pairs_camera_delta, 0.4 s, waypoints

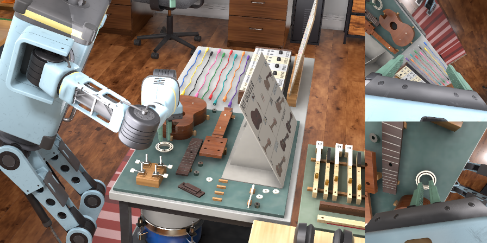R -61 51 1965, -2 87 49, -96 12 -25, 15. L -58 -443 2127, -1 87 49, -39 -46 80, 110. Base. Camera 1878, 1 -87 -49

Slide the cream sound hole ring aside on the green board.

R: position x=+0 y=+4 z=+3 rotation rx=+0.7 ry=-0.2 rz=-0.3 grip=+40 | L: position x=+0 y=+0 z=+0 | base forward=+0 left=+0 turn_left=+0.0
